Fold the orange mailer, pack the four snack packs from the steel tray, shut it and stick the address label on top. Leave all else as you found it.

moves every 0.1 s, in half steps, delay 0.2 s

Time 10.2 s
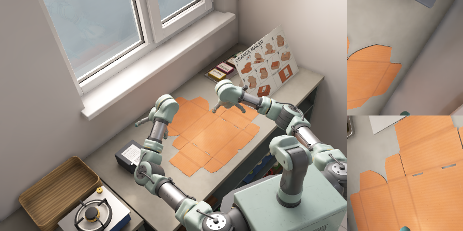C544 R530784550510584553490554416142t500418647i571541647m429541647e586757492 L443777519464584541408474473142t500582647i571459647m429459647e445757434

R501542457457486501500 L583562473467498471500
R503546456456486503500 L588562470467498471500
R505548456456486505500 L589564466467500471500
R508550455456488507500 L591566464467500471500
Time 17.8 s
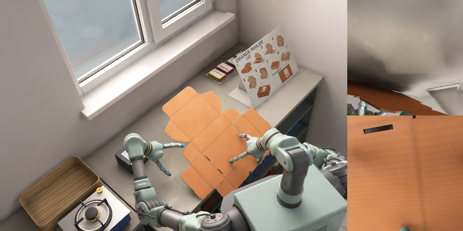C544 R542818500453577544500550413142t500418647i571541646m429541647e631807462 L455806493551580530429520568142t500582647i571459647m429459647e441788414

hold
Ri498499501
hold
Ri497498502 L508502502496494499500
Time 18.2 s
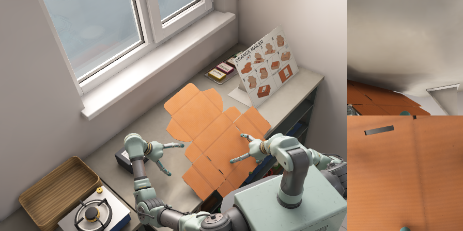C544 R543817500451574546498552415142t500418647i572542646m429541647e632808461 L455806494551580530429520568142t500582647i571459647m429459647e441788414

L520514510490482498500
L532524521484476497500
L540528531484478499500
L545520538488486498500
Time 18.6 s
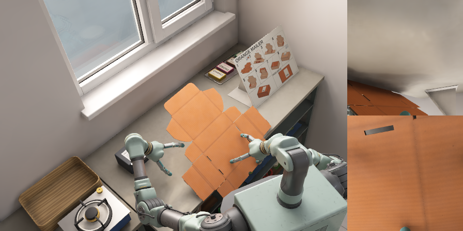C544 R543817500451574546498552415142t500418647i572542646m429541647e631808461 L456808495550581530425522563142t500582647i571459647m429459647e443789415

Ri497498502 L550510545499492494500e548508543
R498498500496500497500 L545502540504496491500
R498500500486498487500i496498502 L530498525
R496500499480496479500 L511496508503500496500
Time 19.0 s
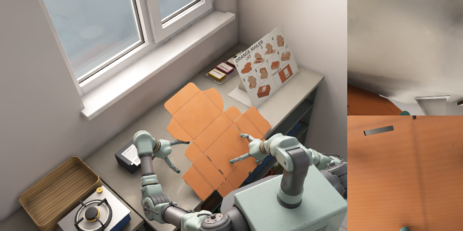C544 R543817500451574546498552415142t500418647i572542647m429541647e631808461 L464811502550581530421528555142t500582647i571459647m429459647e450791421

R496500501480498477500i497498501
R494498501482498480500
R495498503481500482500i499499500
R495498503481500482500 L503496496
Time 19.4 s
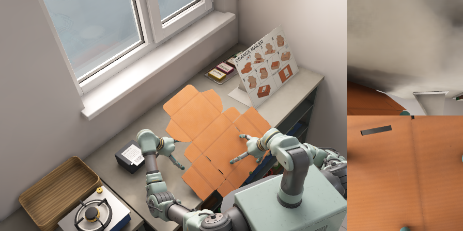C544 R542818500459582538504544410142t500418647i570540648m429541647e628803468 L467811504552580531422529555142t500582647i571459647m429459647e451791422

R495500503481500482500 L503496495
R495502503482500480500t500501500i500500499 L506498493
R495504503482500480500i502501499 L506498493498500498500m499499499
R493506505480500477500i502502499m500499500 L507498495
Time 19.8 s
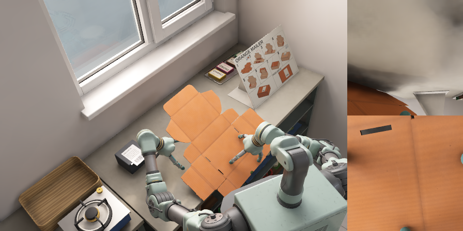C544 R542818500468590530508534406142t500417647i569539648m429542646e623796475 L467811504552580531422529555142t500582647i571459647m429460647e451791422

R493510505476500477500 L505496497
R493512505475500474500t500502501e453462531
R493514503473500472500e449462528
R495514503473500472500 Lm497497499
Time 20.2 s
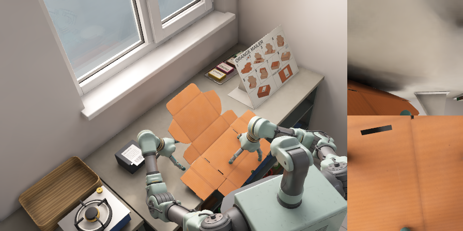C544 R541818501481596518512521403142t500417646i570541647m429541646e616787483 L468812503553579531422531555142t500582647i571459647m430461647e451791421

R495516503475500474500t500503501 Lm497497498
R498516502480500479500m500499501 Lm498497498
R500516500486500487500t500503501m500498501
R500512498496500491500 L505496495
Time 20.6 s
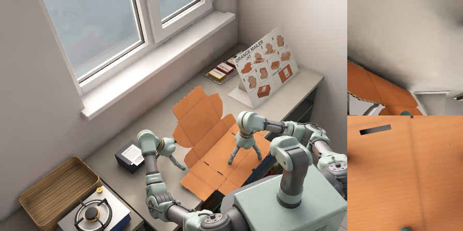C544 R540820501496600504514505401142t500417646i571541646m429542646e609780487 L467811503553579531422531554142t500582647i571459647m429460647e451791421

R501506496503500486500 L508496489500500500500m498497499
R502502492507504485500t500503501 L515494485498498500500
R505502487507512485500t500502501m501497501 L521494478496494499500
R508506483506520491500t500499500 L524492472496488501500
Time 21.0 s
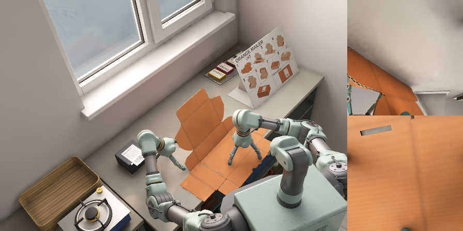C544 R540820502500600501514501401142t500418646i571542646m428542646e607778488 L468811503553579531422531554142t500582647i571459647m428459646e450792421

R510508482506524493500m502497501 L528492465493482503500m501498500
R510508480505528495500 L531490461492480507500
R511508476505534495500m502496502 L531488460496478511500m503498501
R514512472508538500500t500499500 L529486457497480516500
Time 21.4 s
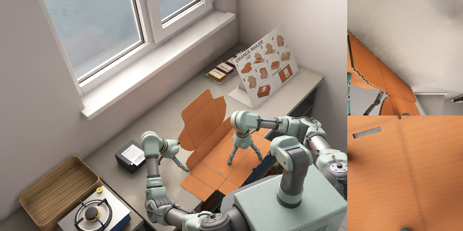C544 R541819500504600503506503400142t500419647i571541646m428542646e607775489 L472810499550580532418532548142t500582647i571459647m426459646e449794417

R514518472512538509500m502496502 L529486457496480520500m504498501e488504481
R513522476515528515500e537542481 L529486457493484521500
R512524484517516518500m503495502 L529488459493488525500m504499501
R508522491517506518500 L528488463488494526500m504499501
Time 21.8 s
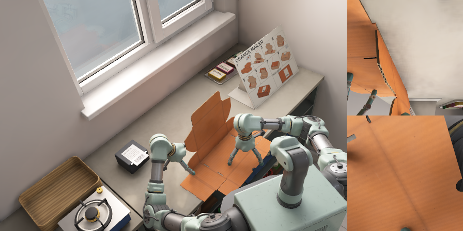C544 R543820496502600505485506401142t500418647i571541646m428542646e611774489 L476808492539585535410527536142t500582647i571459647m427458646e445795412

R505522497515502517500 L526488465484498527500
R505522497515502517500 L524488466481502525500m505499501
R504522499515500515500m505496502 L521490470477504522500
R504520499515500515500 L520494474475506519500
